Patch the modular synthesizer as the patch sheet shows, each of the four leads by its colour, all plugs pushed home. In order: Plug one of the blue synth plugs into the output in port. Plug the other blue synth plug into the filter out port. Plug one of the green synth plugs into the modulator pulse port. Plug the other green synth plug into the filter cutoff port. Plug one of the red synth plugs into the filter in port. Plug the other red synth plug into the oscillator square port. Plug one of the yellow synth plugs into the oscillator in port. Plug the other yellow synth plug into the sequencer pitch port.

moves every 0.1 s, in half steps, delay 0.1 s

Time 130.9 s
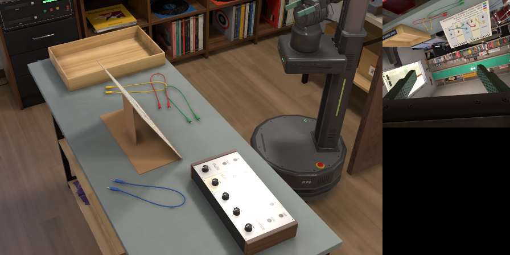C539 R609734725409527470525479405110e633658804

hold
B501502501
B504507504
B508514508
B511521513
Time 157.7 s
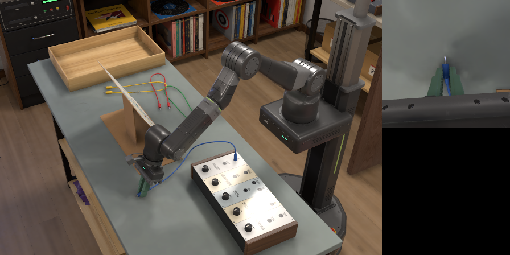C539 R458816540471594482445498583011e543709587

hold
R501496502
R502482499501498502500
R505464497503494505500
R509442496510486510500
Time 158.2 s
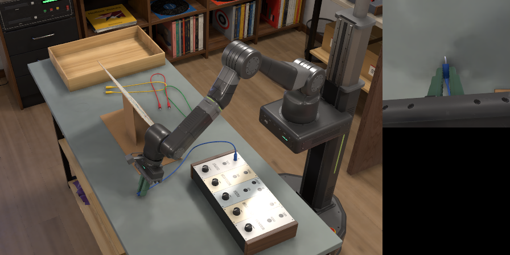C539 R458814540470594483444497583010e543708587

R514424495517478515500
R525410498528468520500
R539402500538460525500
R553402503544456526500
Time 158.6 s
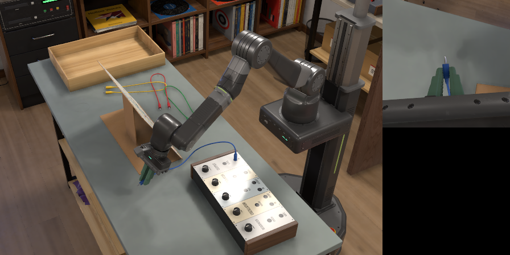C539 R462797539461592491430477568010e551699588

R561408504546456525500
R568418507547456523500
R574428510549456522500
R580438511550456520500
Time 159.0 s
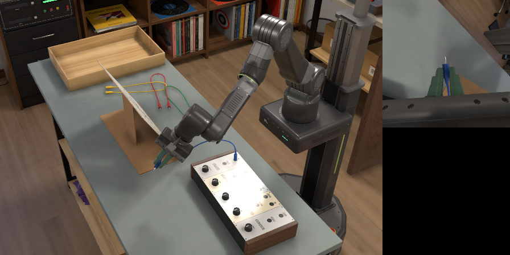C539 R476778540445583506421446528010e566686589

R582446507550456520500
R584460503550456520500
R588472498550454520500
R589488495550454517500
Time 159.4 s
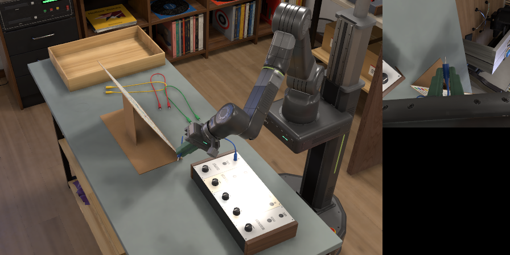C539 R494768541430570514429433478010e580677592

R586502492550454517500
R583514487548454518500
R582522485550454520500
R578528483548454518500
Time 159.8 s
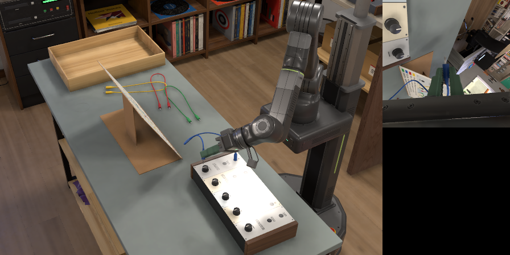C539 R513769538416554510454442432010e590674591

R575532483548454518500
R575534483547454519500
R576538480547452519500
R576546480544452518500
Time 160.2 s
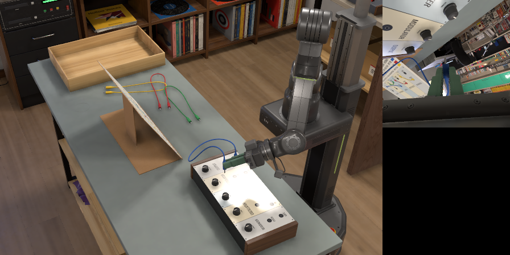C539 R530776533408540496491469405010e596677585

R573552482540456516500
R557546488531468510500
R537536494519480504500
R521528498510490500500
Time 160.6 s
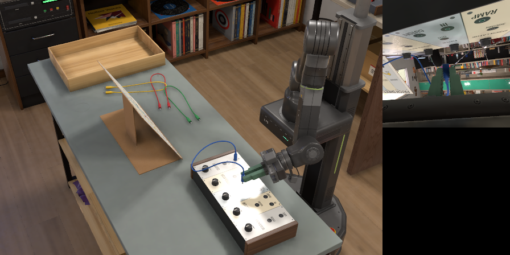C539 R544787529408533480520496402010e600683577

R513520501504494499500
R506510501
hold
hold
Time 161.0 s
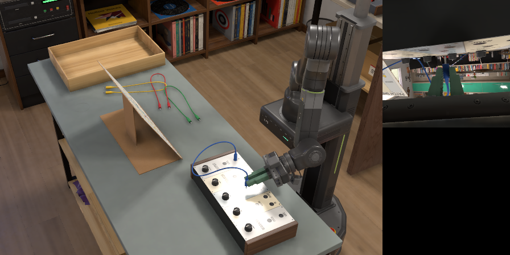C539 R546790529409534477524500403010e601685574

R501498502
R501500502
R499504503
R498510501
R498514501
R499514503
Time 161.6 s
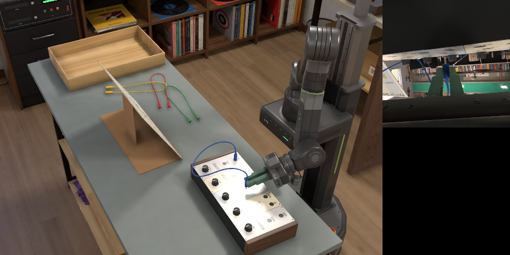C539 R546792529409534477524499403010e600686573

R499514503
R501518502
R501520502502500499500
R501520502
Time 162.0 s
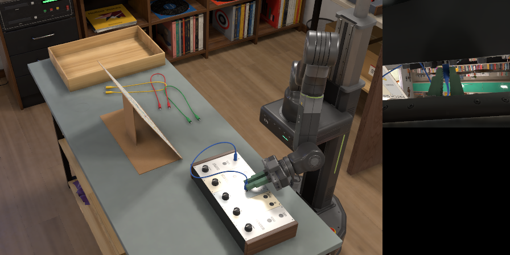C539 R546795529409533477524499403010e600689570

R499522503
R499516503
R499516503
hold
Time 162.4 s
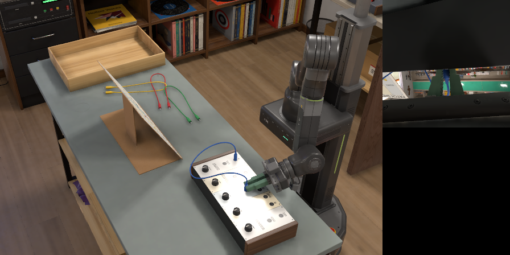C539 R546796529408532477524500403010e599691568

R499512503
R499508503
R499502503
R501500502
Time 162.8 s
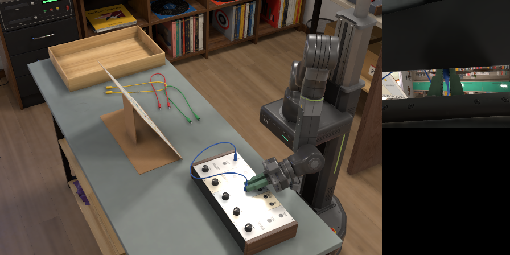C539 R546796529408532477524500403010e600691569

R501498502
hold
hold
R501498502500500500511
hold
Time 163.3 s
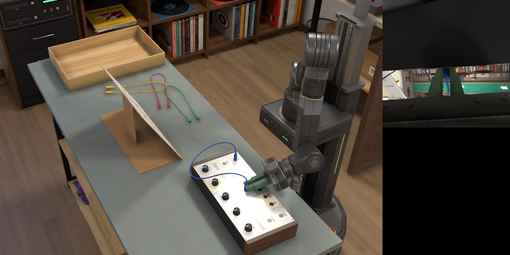C539 R546796529409534477524500403010e600690569

hold
hold
hold
hold
R509496506500498500500
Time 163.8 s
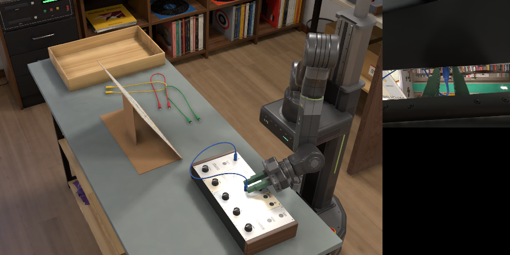C539 R547796529409534477524500403021e600690569

R526490509500494500500
R545480516500494500500
R560472524499494498500
R564464551495504496500
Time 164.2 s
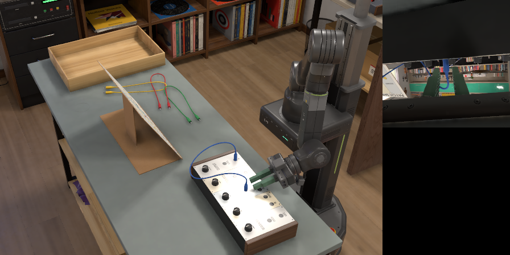C539 R553793531410534474528500404021e603687571

R552454591489522495500
R524452617482538495500
R490460628481552496500
R467470626479562497500
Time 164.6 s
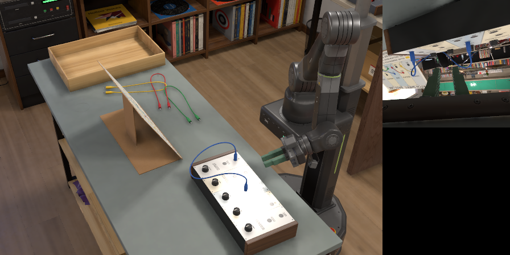C539 R562784551407536488509490401021e615678582

R460474619477566499500
R462478611477566499500
R466480603477566499500
R469482596477566499500
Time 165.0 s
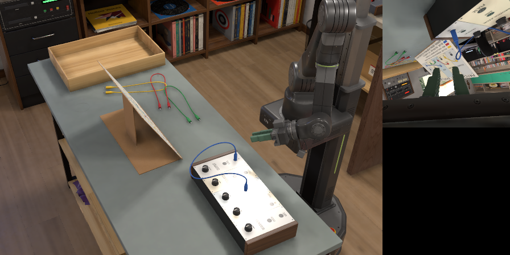C539 R554779575411538525463474411021e613672590

R472484591476566500500
R476486586476564500500
R477488581477564501500
R478490575477566501500
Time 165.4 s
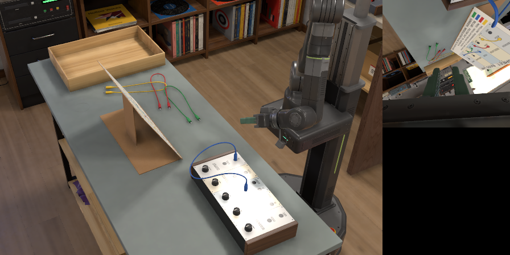C539 R549775594431547556428461443021e606668598

R480494570477566501500
R481498564477564501500
R480500560478564500500
R481500557481564501500
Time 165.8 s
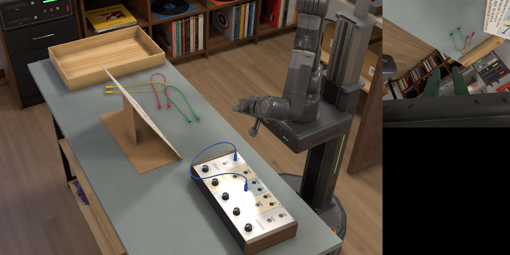C539 R544775609463558573411454491021e598665606

R480504552481564501500
R480506550481564501500
R479506548484564501500
R478508546484564501500
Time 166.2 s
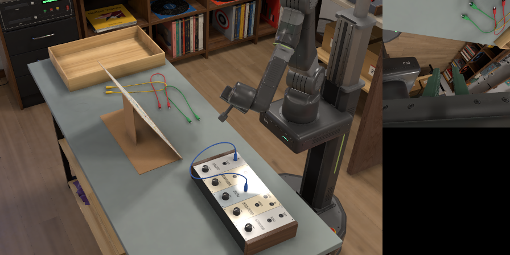C539 R540776620499569573419457540021e588665612

R476510543484564501500
R473512542483564500500
R472514541483564500500
R471516539484564498500
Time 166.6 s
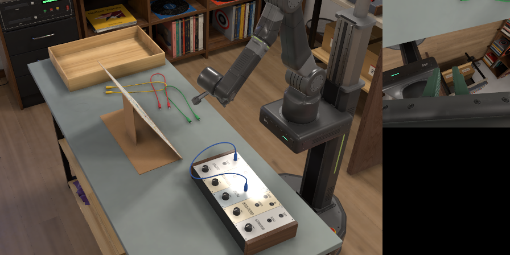C539 R534778629532577555449465579021e577667619

R469516536484562498500
R464518536483562500500
R463518537483562500500
R463518537483562497500
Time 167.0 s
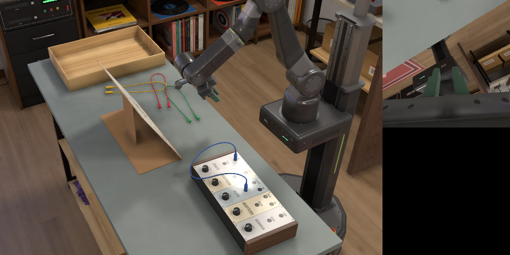C539 R528782636551581529487475596021e564670628

R463518537481562496500
R459522540481560496500
R457524539479558495500
R457530536478558493500
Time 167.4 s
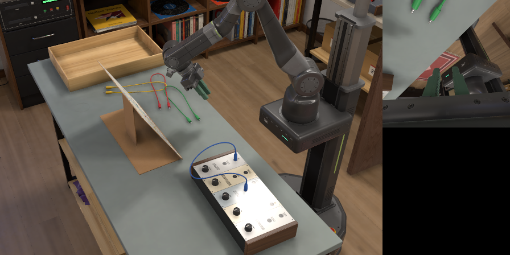C539 R517787646558580486537490592021e552676641

R460534537477558491500
R461544536475556488500
R463554535473554485500
R470554527478544486500
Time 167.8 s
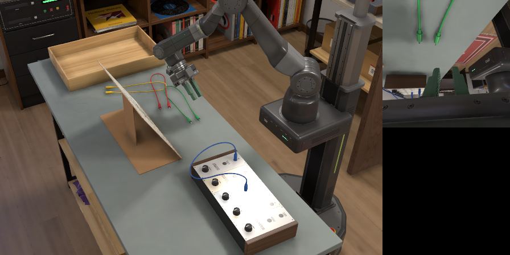C539 R508796654550569448572500569021e540686657

R481544518485530488500
R491532508490518492500
R497526507492512496500
R498516504496508498500
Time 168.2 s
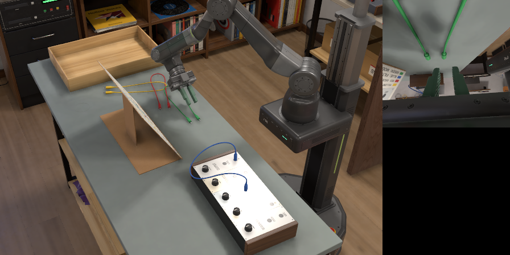C539 R503805658543559431585500553021e531697669

hold
hold
R504498499500500500500
hold
R508502490500502500500
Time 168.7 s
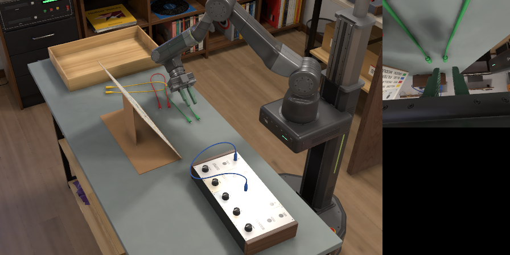C539 R503807658542557429586500551021e530700671

R517510472498506501500
R524516460498508501500
R524522460500508500500
R517526469
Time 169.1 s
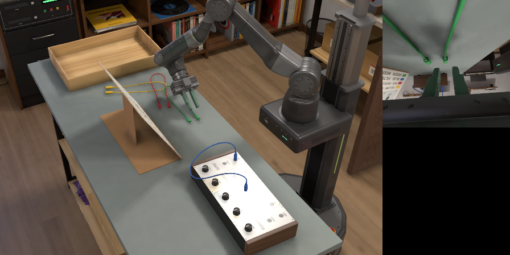C539 R506809653539557427588500547021e531699669

R513524479
R509518489
R507514493
R505510494
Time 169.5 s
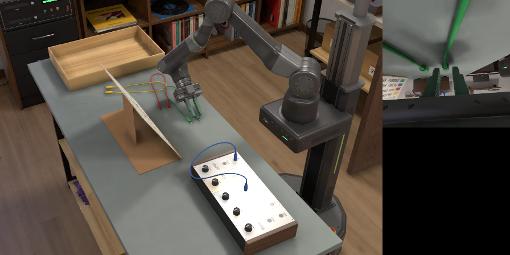C539 R508814648538557427589500546021e529700667

hold
hold
R502500499501500502478
hold
hold
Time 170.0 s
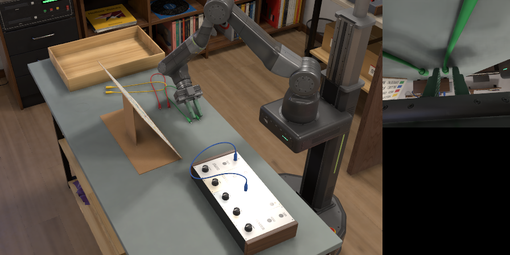C539 R509815647537557427589500546022e528701667

hold
R502500499
hold
R503492498503500501500
R505476497507498503500
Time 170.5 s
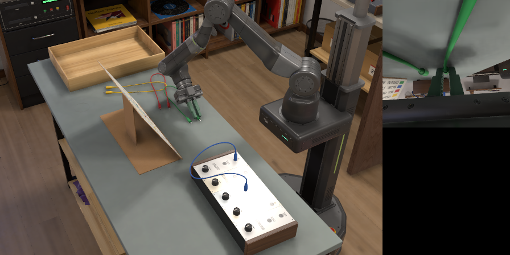C539 R509815647537557427589500546010e529701667

R508456494513496505500
R510442490521492505500
R519436482531486506500
R526434470538480506500
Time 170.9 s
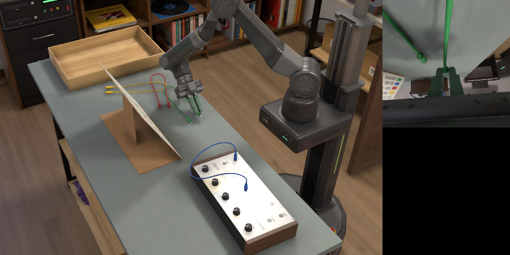C539 R510807646538565434588498548010e535691662

R532436461542478508500
R535442455541476511500
R537448451541476514500
R539454447539474515500
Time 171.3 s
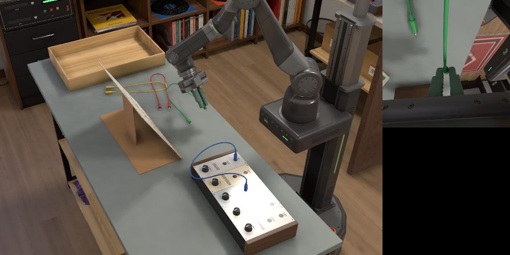C539 R516794638541583463579487559010e552675646

R538456443535472520500
R539456440533470524500
R538456438529470529500
R537456436524470532500
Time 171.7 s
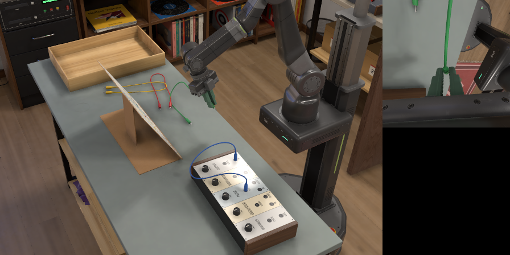C539 R524784626532595496568480570010e573665633

R535456435520470533500
R534458433515468533500
R533460431510468537500
R535462428506468537500
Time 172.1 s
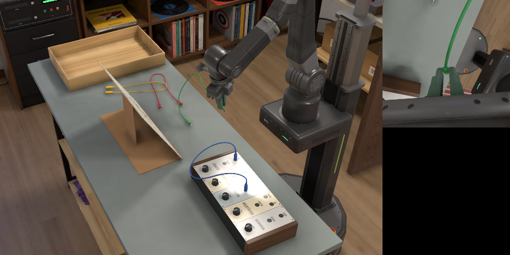C539 R531775612506598517555483582010e593659631

R536466422502466535500
R539472415498464536500
R542478409494464533500
R545484402493464532500
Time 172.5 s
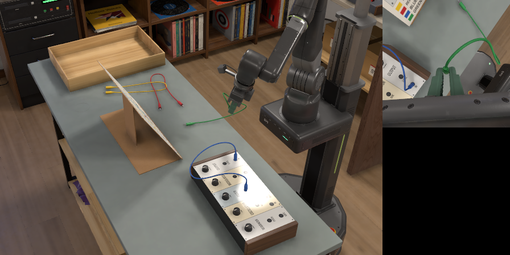C539 R539767594474595517536493593010e607657636

R547496398492464527500
R550514399492466524500
R545536409496470519500
R538564424502474513500
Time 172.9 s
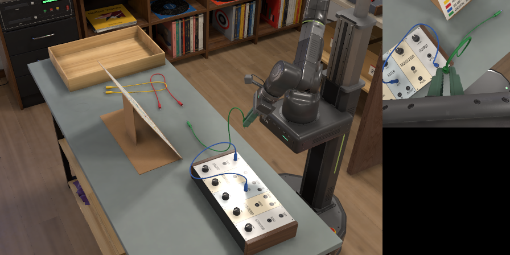C539 R550766572451587502510503599010e610657634

R521586438506480508500
R502596446506488505500
R484584455505496504500
R475554466501502502500
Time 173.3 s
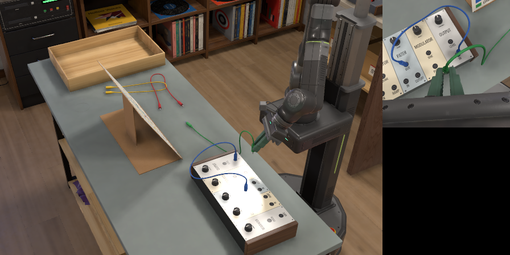C539 R555783557444583497495500600010e607662611

R475528478
R480516485497502499500
R486508490498502501500
hold
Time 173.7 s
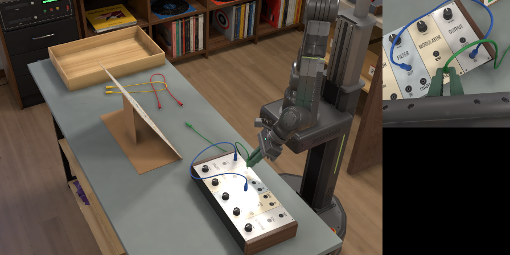C539 R551791551443582498496500600010e603668599

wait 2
R499500503
hold
R498506501
R498512501
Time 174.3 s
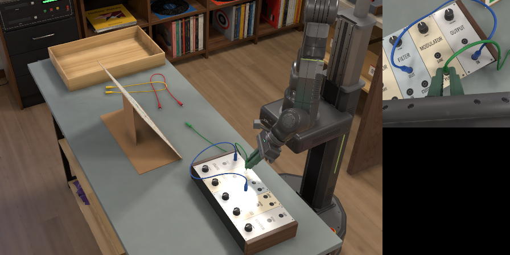C539 R550792550443582498497500600010e602668598

R498514501
R499514503
R499516503
R501518502
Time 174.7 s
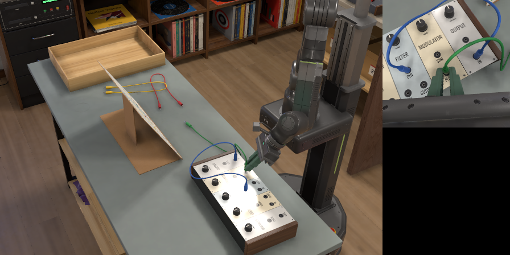C539 R549794550443582498497500600010e601670596

R499522503
R499522503
R499524503
R499520503
